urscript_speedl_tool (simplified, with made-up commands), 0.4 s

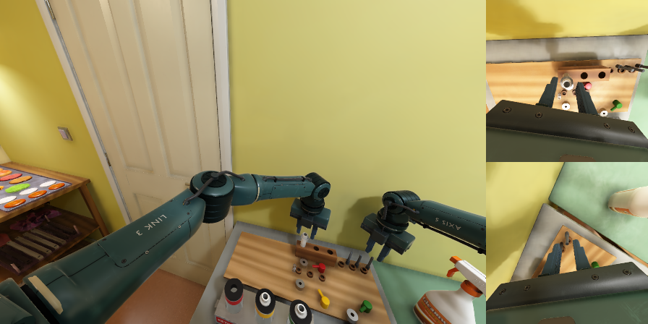R 434 495 358, 0 100 0, 45 0 -89, 24. L 221 462 413, 7 99 11, 84 0 -54, 35. Base. Camera 588, 0 42 91, 100 0 0

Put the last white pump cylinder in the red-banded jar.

right: speedl(in_tool([0.000, 0.000, 0.000, 0.00, 0.00, 0.00]), a=5)
right: rq_move(200)
left: speedl(in_tool([-0.001, -0.001, 0.019, 0.00, 0.00, 0.00]), a=5)
left: rq_move(229)
set_base([0.000, 0.000, 0.000])
